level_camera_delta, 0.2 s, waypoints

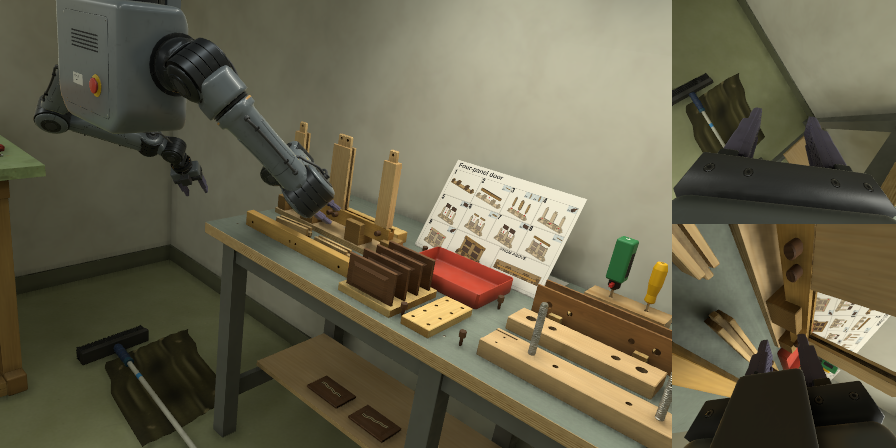R 49 544 1569, 81 57 14, 44 -75 50, 36. L -423 643 1954, 24 79 57, 96 -30 0, 58. Base. Camera 1452, 4 34 94, 99 -12 0

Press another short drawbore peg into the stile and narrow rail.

R509501483484490501501 L500500500 B500500500
